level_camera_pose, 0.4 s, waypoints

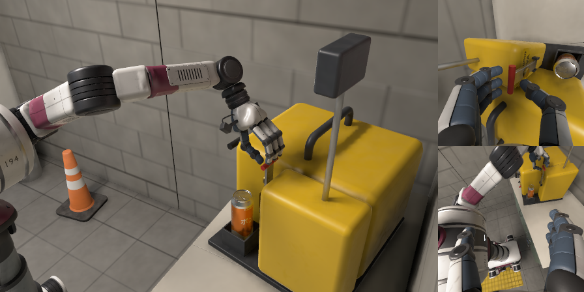R -460 334 559, 48 59 64, 74 12 -66, 126, tips 0 -75 145, 23 74 147, 0 74 147, -23 74 147. L 103 569 832, 43 82 -38, -61 57 54, 31, tips 0 25 145, 23 -23 146, 0 -23 146, -23 -23 146. Camera 951, -2 54 84, 100 3 0
R385584390548559564574512434126t500500500i500500500m500500500r500500500 L526642458543582462439557554031t500500500i500500500m500500500r500500500

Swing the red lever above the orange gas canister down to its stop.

L527646456543582462439558554017t500492500i500508500m500508500r500508500
